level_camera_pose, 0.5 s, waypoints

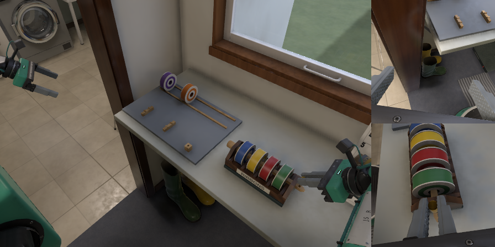R 310 631 391, -51 71 49, 69 0 73, 13. L -498 556 759, 69 68 25, 34 0 -94, 110. Camera 741, -2 71 70, 100 3 0
R578658348449571549569500573013 L376639440569568525534500406110

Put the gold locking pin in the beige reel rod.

R578663348449571549569500573000
